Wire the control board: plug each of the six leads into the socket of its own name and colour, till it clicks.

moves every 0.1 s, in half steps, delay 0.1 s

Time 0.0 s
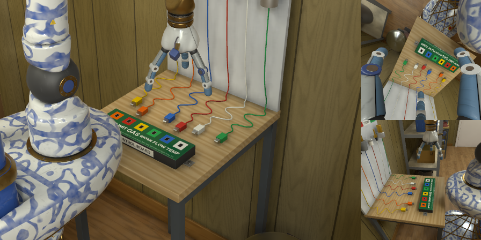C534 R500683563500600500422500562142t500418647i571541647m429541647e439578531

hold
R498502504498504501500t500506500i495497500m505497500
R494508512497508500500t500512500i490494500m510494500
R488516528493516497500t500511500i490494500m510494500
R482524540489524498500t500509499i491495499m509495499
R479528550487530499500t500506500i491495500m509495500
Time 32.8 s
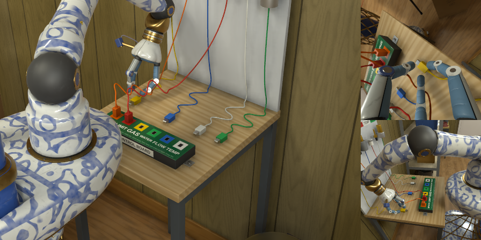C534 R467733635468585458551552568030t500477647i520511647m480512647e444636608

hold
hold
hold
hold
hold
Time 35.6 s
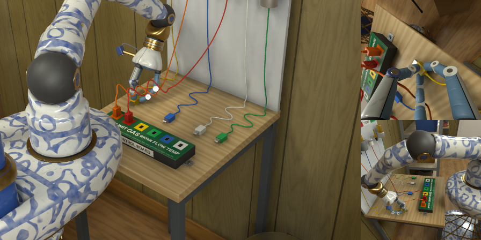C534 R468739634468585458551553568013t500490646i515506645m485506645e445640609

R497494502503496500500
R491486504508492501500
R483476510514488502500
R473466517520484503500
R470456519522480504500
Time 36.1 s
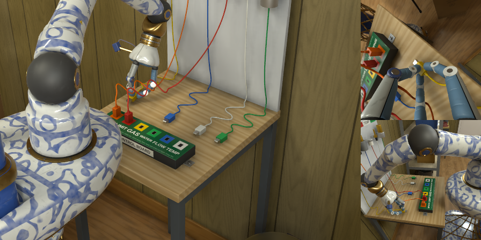C534 R464734637470588463544547577012t500491645i515507645m485507645e441633607

R470444517525480504500
R478430511524480505500e475428466
R487418502522480504500
R494420492522480504500
R499432481524482505500
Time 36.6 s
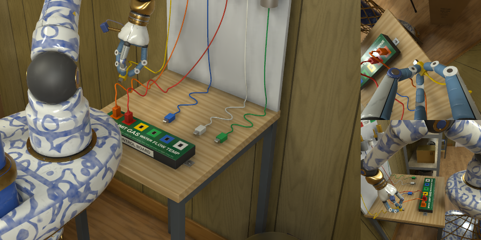C534 R459718639473593477529531591012t500492645i515507645m485507645e437617600

R504450468525480504500
R510468456526476506500
R513484446526476506500
R514490441528476504500
R514492438528476504500
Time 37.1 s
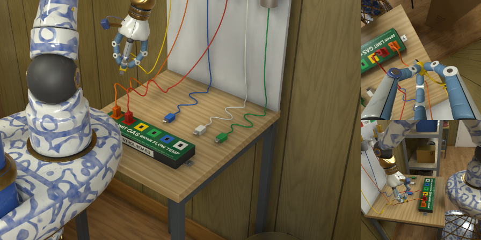C534 R461708627471596497506505600012t500492645i515507645m485507645e440596581

R515494439528476504500
R515494439528474504500
R515494439528474504500
R518496440529476506500e524480455
R520500439529476506500
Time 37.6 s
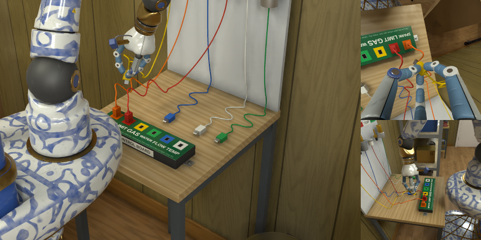C534 R465707611465592516484477596012t500492645i515507645m485507645e447588566

R523504436528474504500
R528510433528474504500
R531514433528476504500
R532516435528476504500
R528520443530474503500
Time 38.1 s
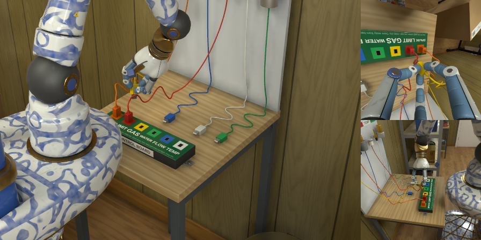C534 R472709594456584531465452580012t500492645i515507645m485507645e459588559

R523528454531474505500
R516540471529474506500
R512550486528476504500
R505552496524478502500e567556521
R503546500521480502500e558554519
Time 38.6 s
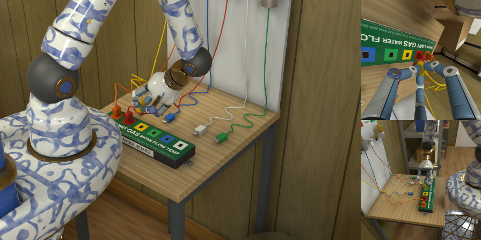C534 R476720588444572541452432555011t500492645i515507645m485507645e479600562

R501532502517486503500e541540510
R500520500511492502500
R500510500
hold
hold
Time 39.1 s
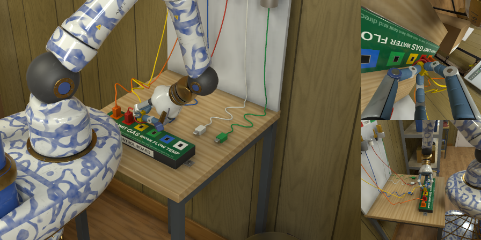C534 R476725588440568542450427545011t500492645i515507645m485507645e485607564

hold
hold
hold
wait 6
R500492500
R500482503
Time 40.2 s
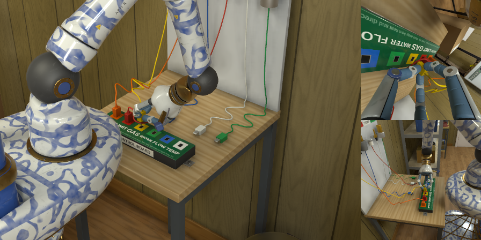C534 R476725588440568542450427546011t500492645i515507645m485507645e485606563

R500470503
R500460503
R498454504
R499454506
R500466503
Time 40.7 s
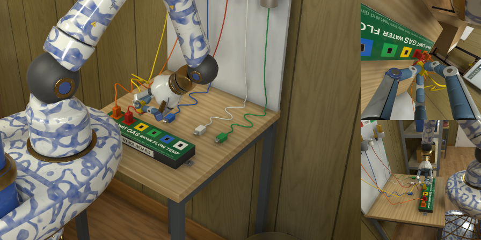C534 R476715589440568542449427546011t500492645i515507645m485507645e478599560

R500478503
R500488503
R500496500
hold
hold
